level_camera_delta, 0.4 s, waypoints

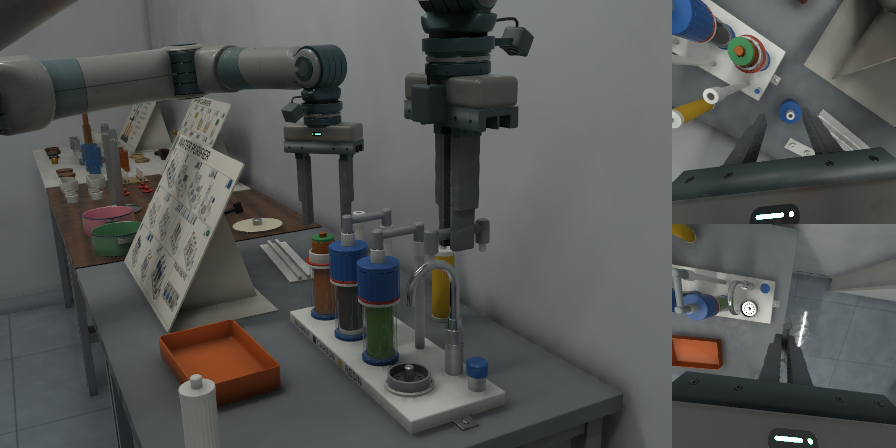R 117 214 697, 0 100 0, 44 0 -90, 10. L -29 319 1167, 0 100 -1, -91 0 41, 62. Base. Camera 468, -1 27 96, 100 4 0

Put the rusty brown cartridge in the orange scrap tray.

R500500500500500500491 L497427423500517500490 B500500500
